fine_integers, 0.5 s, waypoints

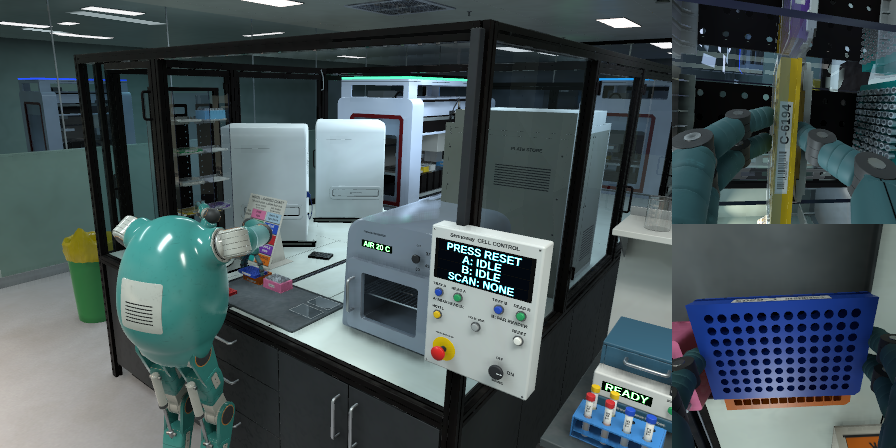R 569 24 66, 4 -1 -100, 33 94 1, 120, tips 0 -69 146, 12 68 147, -12 68 147. L 527 292 353, 63 77 -11, -3 -12 -99, 11, tips 0 14 145, 12 -14 146, -12 -15 146. Base. Camera -1442 -1201 938, 90 35 -26, 37 -93 1
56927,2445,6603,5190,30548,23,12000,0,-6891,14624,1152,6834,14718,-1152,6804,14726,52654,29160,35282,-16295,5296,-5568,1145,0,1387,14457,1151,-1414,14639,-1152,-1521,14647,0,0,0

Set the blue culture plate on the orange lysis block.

56921,2410,6442,5209,30535,60,10525,0,-4759,14987,1151,5152,15100,-1151,5011,15106,53000,29840,34621,-16269,5290,-5578,1,0,-227,13746,1152,174,13940,-1152,-104,14111,-10,22,0
